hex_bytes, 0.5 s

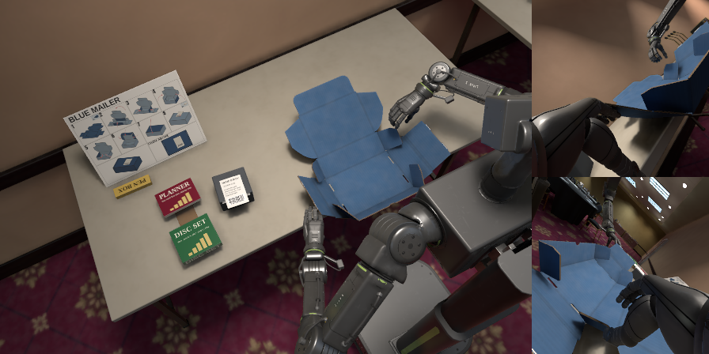R 371 1217 890, -21 97 -12, -82 -24 -53, 40, tips 13 13 105, 18 66 105, 3 65 105, -10 66 102, -23 68 92. L 59 1279 547, 3 78 63, -3 63 -78, 81, tips 12 11 103, 17 -86 105, 3 -90 105, -11 -91 102, -23 -85 87. Base. Camera 2112, -8 87 49, 100 9 0

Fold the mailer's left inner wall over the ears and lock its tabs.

7FB7F59447E38047E396E80184D7FA8017D98008007E48048017BB8018027BE800800800800800800800000800800800800800800800800800800800800800800800800800800
